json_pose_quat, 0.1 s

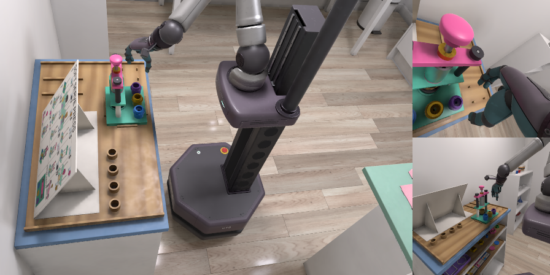R 438 -125 172, 0 -2 -100, 74 -68 1, 60, tips 15 9 125, 24 84 125, 6 84 125, -10 41 66, -22 39 59. Base. Camera 546 880 1116, -25 -55 -79, -97 19 17
{"arm": {"position": [0.438, -0.125, 0.172], "rotation": [0.010, 0.915, 0.403, -0.006], "gripper": 0.060, "thumb": [0.015, 0.009, 0.125], "index": [0.024, 0.084, 0.125], "middle": [0.006, 0.084, 0.125], "ring": [-0.010, 0.041, 0.066], "little": [-0.022, 0.039, 0.059]}, "base": [0.000, 0.000, 0.000]}

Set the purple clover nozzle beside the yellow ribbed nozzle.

{"arm": {"position": [0.421, -0.138, 0.216], "rotation": [0.003, 0.870, 0.492, -0.005], "index": [0.024, 0.085, 0.125], "little": [-0.021, 0.039, 0.059]}}
